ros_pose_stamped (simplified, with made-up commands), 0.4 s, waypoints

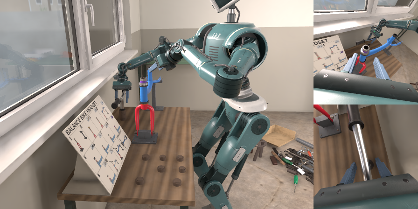R 577 -308 127, 10 45 -89, 97 -23 -1, 56. L 404 52 399, 47 -70 -53, -83 -55 0, 48. Base. Camera 562 1264 662, -12 -93 -34, -99 14 -2
right_pose: {position: {x: 0.5771, y: -0.3079, z: 0.1273}, orientation: {x: -0.763, y: -0.601, z: -0.183, w: 0.150}}
right_gripper: {position: 0.0560}
left_pose: {position: {x: 0.4043, y: 0.0524, z: 0.3985}, orientation: {x: 0.772, y: -0.414, z: 0.425, w: 0.228}}
left_gripper: {position: 0.0480}
base: {forward: 0.0000, left: 0.0000, turn_left: 0.000}

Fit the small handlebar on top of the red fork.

right_pose: {position: {x: 0.5770, y: -0.3083, z: 0.1273}, orientation: {x: -0.763, y: -0.601, z: -0.183, w: 0.150}}
left_pose: {position: {x: 0.4029, y: 0.0536, z: 0.3983}, orientation: {x: 0.771, y: -0.412, z: 0.428, w: 0.230}}
